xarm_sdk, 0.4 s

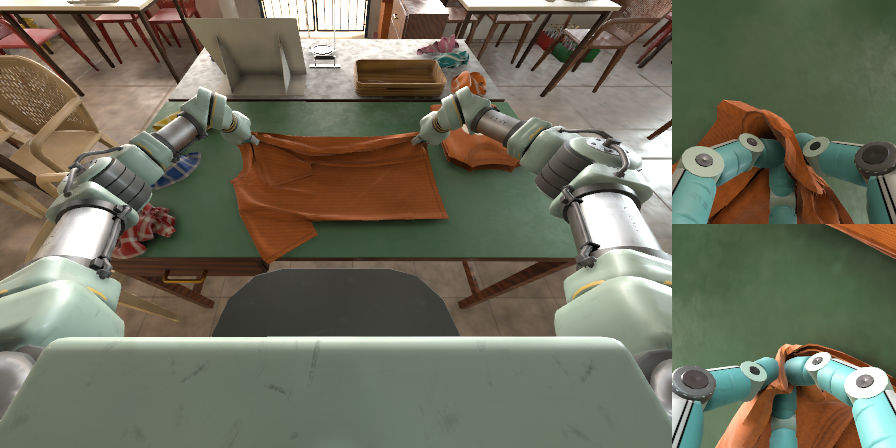R 754 -296 871, 60 0 -80, -80 0 -60, 3, tips 0 -11 144, 9 3 143, -7 4 143. L 755 300 871, 60 0 -80, 80 -1 60, 1, tips 0 12 144, 5 -4 141, -6 -4 141. Base. Head 0 58. Camera 96 0 1373, 53 0 -85, 0 -100 0
right.set_servo_cartesian([753.7, -295.8, 871.2, -143.1, 0.2, -90.2])
right.set_gripper_position(18)
right.move_thumb(0.0, -11.0, 144.1)
right.move_index(8.6, 3.3, 143.4)
right.move_middle(-7.5, 3.8, 143.0)
left.set_servo_cartesian([755.1, 299.8, 870.9, 143.0, -0.1, 89.6])
left.set_gripper_position(5)
left.move_thumb(0.0, 12.0, 143.9)
left.move_index(4.6, -4.2, 141.4)
left.move_middle(-5.6, -4.4, 140.8)
base.move(0.0, 0.0, 0.0)
head.move(0.0, 58.0)

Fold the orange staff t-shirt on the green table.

right.set_servo_cartesian([793.4, -296.5, 835.4, -138.0, -0.2, -90.3])
right.set_gripper_position(158)
right.move_thumb(0.0, 13.2, 127.9)
right.move_index(-21.7, -12.8, 116.5)
right.move_middle(21.9, -12.8, 116.3)
left.set_servo_cartesian([794.3, 300.0, 834.1, 138.5, 0.0, 89.7])
left.set_gripper_position(129)
left.move_thumb(0.0, -12.2, 128.3)
left.move_index(-20.7, 12.4, 118.2)
left.move_middle(18.0, 10.3, 119.9)
base.move(0.1, 0.0, 0.0)
head.move(-0.2, 57.9)
